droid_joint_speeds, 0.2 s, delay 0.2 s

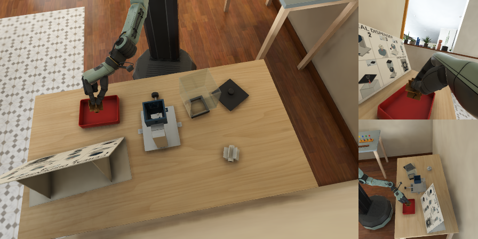R joints 3 9 82 -62 -41 94, 723 -147 931, 63 -18 -75, 37 -78 50, 0, tips 25 46 148, 23 63 151, 8 54 76, -13 52 68. Torso joints 749. Base. Camera 1098 273 1679, -39 -6 -92, -9 100 -3

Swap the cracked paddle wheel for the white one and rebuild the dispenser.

[-0.02, -0.04, -0.40, -1.20, 0.26, 1.28, 1.00, 0.000, 0.000, 0.000, 0.000, 0.000, 0.000, 0.000, 0.000, 0.000, 0.000, 0.000, 0.000, 0.001, 0.000, 0.000, 0.00]
